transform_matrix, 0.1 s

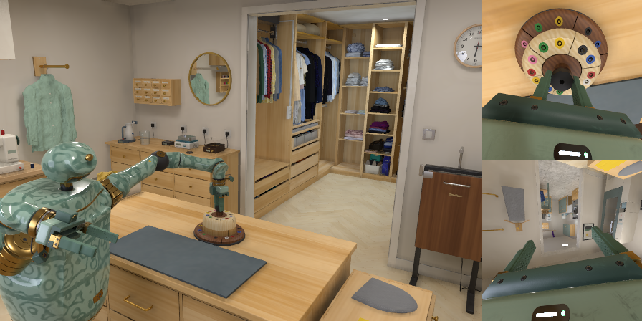R 400 -354 1296, 96 6 -29, -12 97 -21, 110. L 426 668 1005, 0 0 -100, 68 -73 0, 38. Base. Camera 829 -1056 1671, -16 96 -23, 99 17 1
right matrix: -0.268 -0.122 0.956 0.400 -0.237 0.970 0.058 -0.354 -0.934 -0.211 -0.289 1.296; gripper: 0.110
left matrix: 0.733 0.680 0.002 0.426 0.680 -0.733 -0.002 0.668 0.000 0.003 -1.000 1.005; gripper: 0.038
base: 0.000 0.000 0.000

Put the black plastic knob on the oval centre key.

right matrix: -0.268 -0.122 0.956 0.401 -0.238 0.970 0.057 -0.354 -0.933 -0.212 -0.289 1.296
left matrix: 0.964 0.265 0.000 0.427 0.265 -0.964 0.006 0.669 0.002 -0.006 -1.000 1.004; gripper: 0.026
